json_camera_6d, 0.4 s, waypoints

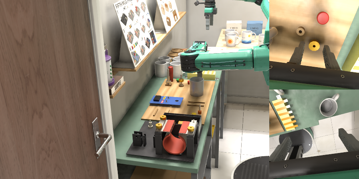R 489 -418 2267, 7 92 39, 38 -39 84, 110. L 398 -58 2118, 7 92 39, 30 -40 87, 43. Base. Camera 849, -7 -92 -39
{"right": {"position": [0.489, -0.418, 2.267], "rotation": [-0.920, -0.092, 0.380, 0.385, -0.387, 0.838], "gripper": 0.110}, "left": {"position": [0.398, -0.058, 2.118], "rotation": [-0.951, -0.056, 0.304, 0.301, -0.395, 0.868], "gripper": 0.043}, "base": [0.000, 0.000, 0.000]}

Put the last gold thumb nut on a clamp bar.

{"right": {"position": [0.489, -0.418, 2.267], "rotation": [-0.921, -0.092, 0.380, 0.384, -0.388, 0.838], "gripper": 0.110}, "left": {"position": [0.401, -0.042, 2.125], "rotation": [-0.951, -0.056, 0.305, 0.301, -0.395, 0.868], "gripper": 0.043}, "base": [0.000, 0.000, 0.000]}
